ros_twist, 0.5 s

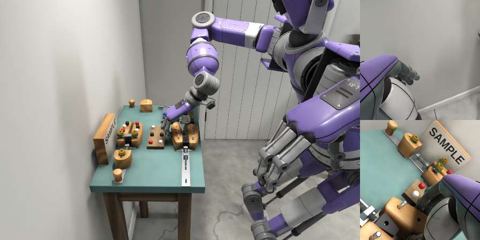R 457 -68 40, 1 -9 -100, 98 18 -1, 36, tips 15 20 124, 24 71 125, 7 71 125, -10 43 56. L 269 441 332, 0 0 -100, -98 -18 0, 96, tips 15 12 123, 21 -106 124, 4 -106 125, -13 -107 122. Base. Camera 438 709 573, 1 -85 -52, -100 -1 0

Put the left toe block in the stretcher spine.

right_twist: {linear: {x: -0.001, y: 0.000, z: -0.006}, angular: {x: 0.00, y: 0.00, z: 0.02}}
right_gripper: {position: 0.023}
right_thumb: {thumb_x: -0.005, thumb_y: -0.050, thumb_z: 0.014}
right_index: {index_x: 0.002, index_y: 0.024, index_z: 0.006}
right_middle: {middle_x: 0.002, middle_y: 0.025, middle_z: 0.008}
right_ring: {ring_x: 0.000, ring_y: 0.000, ring_z: 0.000}
left_twist: {linear: {x: 0.000, y: 0.000, z: 0.000}, angular: {x: 0.00, y: 0.00, z: 0.00}}
left_gripper: {position: 0.096}
left_thumb: {thumb_x: 0.000, thumb_y: 0.000, thumb_z: 0.000}
left_index: {index_x: 0.000, index_y: 0.000, index_z: 0.000}
left_middle: {middle_x: 0.000, middle_y: 0.000, middle_z: 0.000}
left_ring: {ring_x: 0.000, ring_y: 0.000, ring_z: 0.000}
cmd_vel: {linear: {x: 0.000, y: 0.000}, angular: {z: 0.000}}
